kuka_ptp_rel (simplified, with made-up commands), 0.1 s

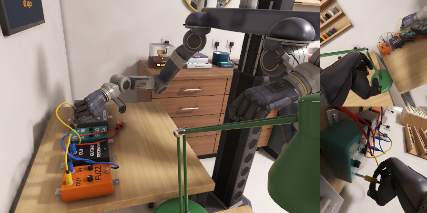R joints 46 36 -66 88 34 -29 -74, 659 -159 99, 89 -25 -39, 28 96 4, 2, tips 18 34 106, 19 57 108, 7 45 62, -10 43 56, -22 42 51. L joints 80 35 -23 135 81 -113 0, 325 280 222, 20 -24 -95, -93 25 -26, 14, tips 17 -26 106, 17 -68 108, 6 -43 74, -10 -40 66, -21 -39 59. Torso joints 534. Base. Camera 760 566 475, -50 -76 -42, -85 53 6

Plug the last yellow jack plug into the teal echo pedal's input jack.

R: PTP_REL {A1 0.03, A2 -0.28, A3 -0.20, A4 -0.32, A5 -0.05, A6 0.47, A7 -0.22}
R: GRIP(0.0)
L: GRIP(14.3)
